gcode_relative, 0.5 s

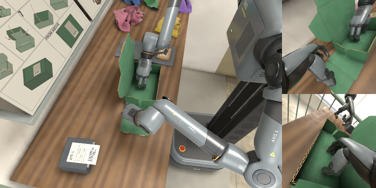R 459 -41 18, 1 1 -100, 23 97 1, 54, tips 17 9 123, 26 79 124, 6 80 124, -13 40 65. L 479 202 69, -8 -20 -98, -86 51 -3, 33, tips 17 -12 110, 27 -80 112, 6 -44 75, -13 -40 67. Base. Camera 424 581 808, 5 -56 -83, -99 -11 2

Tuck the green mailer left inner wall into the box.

T1 G91 G1 X0.0 Y0.0 Z0.0 A0.0 B0.0 C0.0 S50.4
T2 G91 G1 X2.6 Y17.9 Z-6.5 A2.3 B-3.7 C-20.2 S33.3
